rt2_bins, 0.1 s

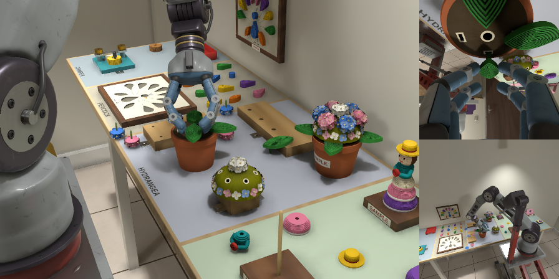R 614 273 122, -24 -61 -75, 92 -39 1, 26, tips 19 -21 147, 18 21 147, -18 20 146, -18 -21 146. Base. Camera 304 -577 585, 33 81 -48, 92 -39 -4

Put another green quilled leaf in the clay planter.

0 128 128 126 128 128 128 207 128 128 128 128 128 128 128 128 128 128 128 128 128 128 128
